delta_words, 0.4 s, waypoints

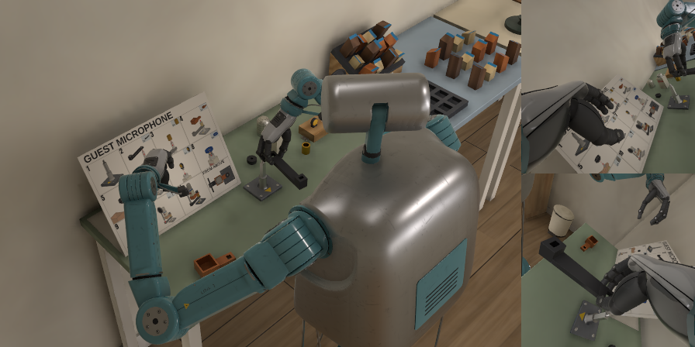R 38 1206 1373, 0 100 1, -84 1 -55, 20, tips 15 30 124, 24 65 125, 7 65 125. L -231 1106 1187, 14 90 42, 10 41 -91, 43, tips 15 -17 124, 24 -76 125, 6 -75 125. Base. Camera 1379, 0 68 73, 100 0 0

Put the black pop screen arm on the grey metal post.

R left 14 down 2 away 24 tipnear 1 ccw 4 tipright 1 close 15t504531487i498484495m499485494 L right 0 open 1t500500500i500500500m500500500 B500500500
